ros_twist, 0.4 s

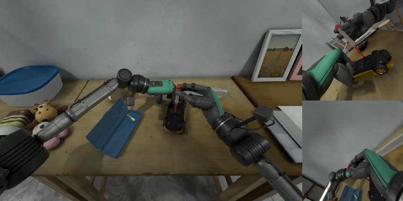R 552 -51 167, 33 94 8, 94 -34 10, 7, tips 14 37 125, 20 59 127, 4 58 126, -11 43 56, -22 42 51. L 613 -47 51, 7 -48 -87, -8 87 -49, 0, tips 21 -44 81, 17 -50 125, 6 -43 74, -10 -40 66, -23 -39 60. Base. Head 5 25. Camera 220 8 419, 74 7 -66, 8 -100 -2

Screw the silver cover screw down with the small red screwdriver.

right_twist: {linear: {x: -0.004, y: 0.000, z: -0.001}, angular: {x: -0.01, y: -0.03, z: 0.00}}
right_gripper: {position: 0.000}
right_thumb: {thumb_x: 0.000, thumb_y: 0.000, thumb_z: 0.000}
right_index: {index_x: 0.000, index_y: 0.000, index_z: 0.000}
right_middle: {middle_x: 0.000, middle_y: 0.000, middle_z: 0.000}
right_ring: {ring_x: 0.000, ring_y: 0.000, ring_z: 0.000}
right_little: {little_x: 0.000, little_y: 0.000, little_z: 0.000}
left_twist: {linear: {x: 0.000, y: 0.000, z: 0.000}, angular: {x: 0.00, y: 0.00, z: 0.00}}
left_gripper: {position: 0.000}
left_thumb: {thumb_x: 0.000, thumb_y: 0.000, thumb_z: 0.000}
left_index: {index_x: 0.000, index_y: 0.000, index_z: 0.000}
left_middle: {middle_x: 0.000, middle_y: 0.000, middle_z: 0.000}
left_ring: {ring_x: 0.000, ring_y: 0.000, ring_z: 0.000}
left_little: {little_x: 0.000, little_y: 0.000, little_z: 0.000}
cmd_vel: {linear: {x: 0.000, y: 0.000}, angular: {z: 0.000}}
head: {pan: 0.00, tilt: 0.00}
